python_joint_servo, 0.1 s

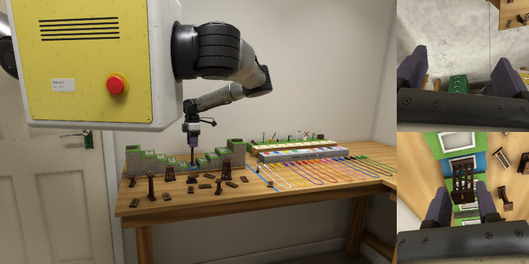R joints 80 23 -105 85 -98 70 -48, 544 -85 133, -1 1 -100, -92 -39 0, 38. L joints 16 125 11 117 133 -98 28, 302 410 602, 0 0 -100, 0 -100 0, 94. Torso joints 655. Base. Camera -502 -285 444, 96 16 -24, 16 -99 0
right.servo_j([1.390, 0.394, -1.838, 1.487, -1.708, 1.221, -0.830])
right.gripper.move(0.038)
left.servo_j([0.282, 2.176, 0.190, 2.034, 2.324, -1.705, 0.486])
left.gripper.move(0.094)
torso.move(0.655)
base.move(0.000, 0.000, 0.000)

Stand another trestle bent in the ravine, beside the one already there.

right.servo_j([1.408, 0.397, -1.842, 1.499, -1.695, 1.225, -0.826])
left.servo_j([0.281, 2.179, 0.193, 2.029, 2.327, -1.707, 0.484])
torso.move(0.653)
